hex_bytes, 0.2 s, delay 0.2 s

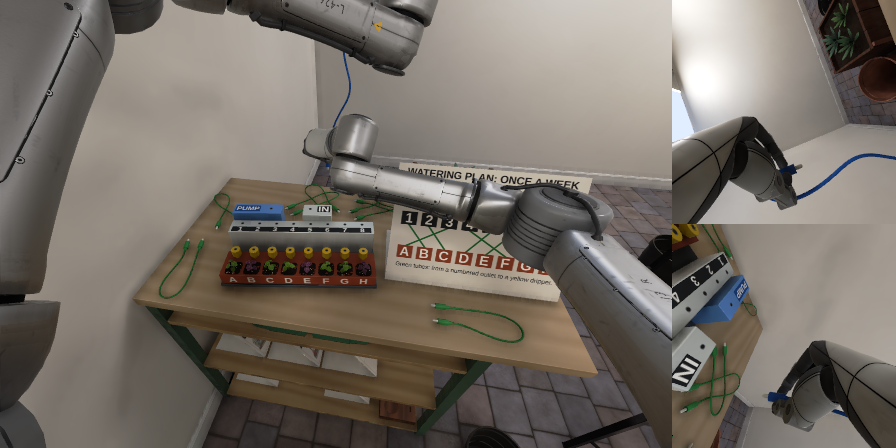R -22 370 666, 22 68 70, -92 -10 39, 0, tips 17 38 133, 17 60 135, 7 47 74, -11 44 65. L 42 96 688, -68 34 65, -69 0 -72, 0, tips 18 -39 121, 19 -61 123, 7 -48 67, -11 -46 60. Base. Head 10 42. Camera 600, 0 67 74, 100 0 0

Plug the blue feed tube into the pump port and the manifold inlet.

8DA8787EE7C281E798FFF8008008008008008008018027E98008027F49B480A8A26EB85B756FFF80080080080780E7FC800800800800800800800800800800800
